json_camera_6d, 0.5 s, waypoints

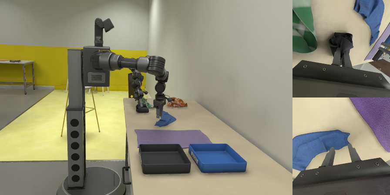R 95 128 1694, -2 96 27, -47 23 -85, 42. L -43 74 2015, 20 91 -37, 33 -41 -85, 7. Base. Camera 1385, 5 -97 -22
{"right": {"position": [0.095, 0.128, 1.694], "rotation": [0.885, 0.138, -0.446, -0.466, 0.228, -0.855], "gripper": 0.042}, "left": {"position": [-0.043, 0.074, 2.015], "rotation": [0.922, -0.046, 0.384, 0.333, -0.413, -0.848], "gripper": 0.007}, "base": [0.000, 0.000, 0.000]}

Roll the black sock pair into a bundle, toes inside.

{"right": {"position": [0.095, 0.129, 1.694], "rotation": [0.885, 0.138, -0.446, -0.466, 0.228, -0.855], "gripper": 0.042}, "left": {"position": [-0.048, 0.081, 2.028], "rotation": [0.918, -0.044, 0.395, 0.326, -0.487, -0.810], "gripper": 0.043}, "base": [0.000, 0.000, 0.000]}
